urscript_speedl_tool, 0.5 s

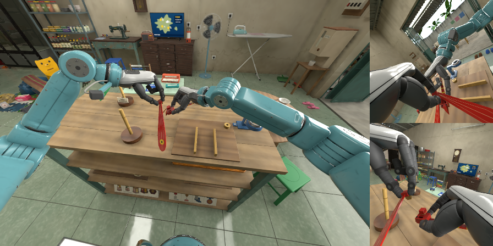R -45 306 400, -62 79 -1, -27 -21 94, 8, tips 19 29 124, 16 59 125, 7 45 62. L -91 245 370, 39 91 11, -81 40 -43, 2, tips 15 -34 124, 16 -57 125, 6 -45 63. Base. Head 9 44. Camera 488, 0 70 72, 100 0 0

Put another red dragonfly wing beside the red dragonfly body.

speedl(in_tool([0.024, 0.007, 0.003, 0.21, -0.06, -0.05]), a=5) # right
rq_move(255) # right
set_thumb([-0.003, -0.015, 0.005]) # right
set_index([-0.003, 0.015, 0.005]) # right
set_middle([0.000, 0.000, 0.000]) # right
speedl(in_tool([-0.010, -0.001, 0.046, 0.01, -0.05, 0.18]), a=5) # left
rq_move(254) # left
set_thumb([0.000, 0.000, 0.000]) # left
set_index([0.000, 0.000, 0.000]) # left
set_middle([0.000, 0.000, 0.000]) # left
set_base([0.000, 0.000, 0.000])
set_head([0.00, 0.00])
